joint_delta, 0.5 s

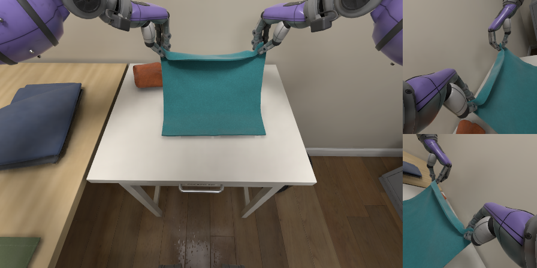R joints 109 52 -73 92 82 -47 1, 638 -159 941, 18 15 -97, 76 60 23, 0, tips 19 44 123, 19 62 126, 4 56 124, -13 54 122. L joints 115 45 -81 93 75 -45 13, 639 97 940, 17 -15 -97, -76 61 -23, 0, tips 17 -32 123, 21 -46 124, 4 -43 124, -13 -47 122. Torso joints 349. Base. Head 0 56. Camera 180 0 1216, 56 0 -83, 0 -100 0

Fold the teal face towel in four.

R483437497387515510434500t501529484i500478491m501491496r500501500 L475442499386529522420501t502469486i498519490m500506495 E499500
